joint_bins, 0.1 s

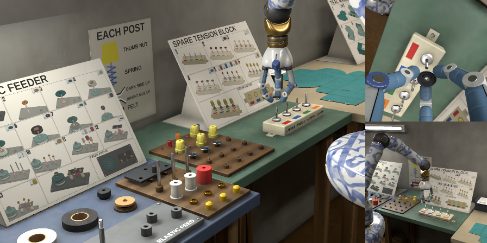R joints 10 35 -31 101 23 51 -37, 448 -261 104, -1 0 -100, 97 -26 -1, 22, tips 0 -19 147, 18 10 146, -16 9 147. Torso joints 520. Base. Camera -34 1266 582, 44 -84 -32, -89 -45 -4

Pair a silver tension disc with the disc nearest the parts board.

128 128 128 129 128 127 128 14 128 128 128 128 128 128 128 128 128 128 128 128 128
